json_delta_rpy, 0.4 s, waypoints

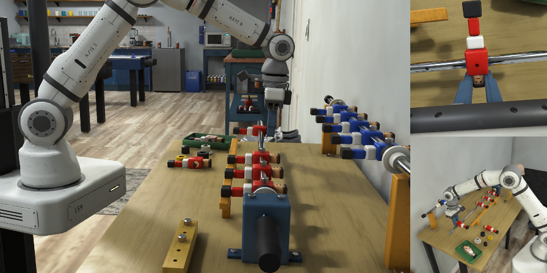R 559 289 74, -5 0 -100, -25 97 1, 17. Camera 815 -848 331, -36 91 -23, 93 37 0

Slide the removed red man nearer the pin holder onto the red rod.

{"arm": {"position": {"x": 27.0, "y": -97.9, "z": 0.3}, "rotation": {"roll": -0.3, "pitch": -0.7, "yaw": 0.1}, "grip": 0.00}}
